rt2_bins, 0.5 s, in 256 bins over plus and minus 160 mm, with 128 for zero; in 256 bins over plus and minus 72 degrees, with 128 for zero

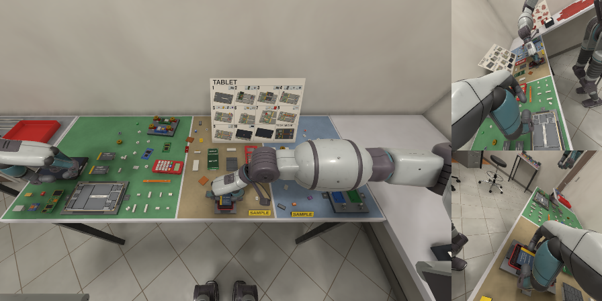R 376 2 22, 1 0 -100, 5 100 0, 22, tips 25 28 134, 26 86 135, 9 55 79. L 357 476 225, 0 0 -100, -34 94 0, 8, tips 24 -38 133, 26 -79 135, 9 -54 93. Base. Head 0 53. Camera 123 0 665, 60 0 -80, 0 -100 0

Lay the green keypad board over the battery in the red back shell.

0 130 129 135 128 128 128 190 127 123 129 126 135 129 128 126 135 128 128 128 128 128 128 237 128 128 128 128 128 128 128 128 128 128 128 128 128 128
